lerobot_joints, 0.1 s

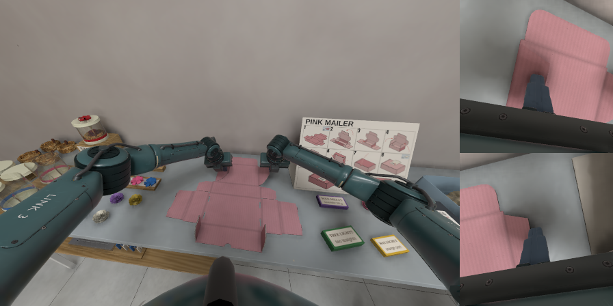R joints 62 31 -69 78 43 -79 54, 612 -214 42, 40 -14 -91, -18 -98 8, 0. L joints 81 6 -107 52 86 -43 44, 645 -2 23, 39 -27 -88, -16 -96 22, 0. Torso joints 388. Base. Camera 115 -4 529, 79 -3 -61, -4 -100 0
{"right_j1.pos": 61.6, "right_j2.pos": 31.0, "right_j3.pos": -68.9, "right_j4.pos": 77.9, "right_j5.pos": 42.9, "right_j6.pos": -78.6, "right_j7.pos": 53.9, "right_grip.pos": 0, "left_j1.pos": 80.7, "left_j2.pos": 6.3, "left_j3.pos": -106.9, "left_j4.pos": 51.7, "left_j5.pos": 85.8, "left_j6.pos": -43.0, "left_j7.pos": 44.0, "left_grip.pos": 0, "t1.pos": 387.7, "forward.pos": 0.0, "left.pos": 0.0, "turn_left.pos": 0.0}

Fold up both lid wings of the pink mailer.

{"right_j1.pos": 60.8, "right_j2.pos": 31.8, "right_j3.pos": -65.8, "right_j4.pos": 79.6, "right_j5.pos": 46.0, "right_j6.pos": -75.9, "right_j7.pos": 54.1, "right_grip.pos": 0, "left_j1.pos": 80.3, "left_j2.pos": 6.0, "left_j3.pos": -106.6, "left_j4.pos": 51.1, "left_j5.pos": 86.4, "left_j6.pos": -42.8, "left_j7.pos": 43.2, "left_grip.pos": 0, "t1.pos": 387.4, "forward.pos": -0.1, "left.pos": -0.1, "turn_left.pos": 0.0}
